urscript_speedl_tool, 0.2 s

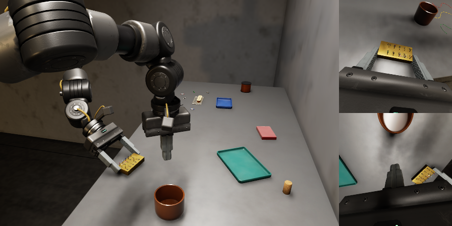R -13 384 566, 0 100 0, -96 0 -29, 0. L -134 452 638, 73 53 -43, -51 0 -86, 80. Camera 472, -1 42 91, 100 1 0

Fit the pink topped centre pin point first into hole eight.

speedl(in_tool([0.000, 0.000, 0.000, 0.00, 0.00, 0.00]), a=5) # right
rq_move(254) # right
speedl(in_tool([0.001, 0.002, -0.001, 0.01, -0.14, 0.00]), a=5) # left
rq_move(93) # left
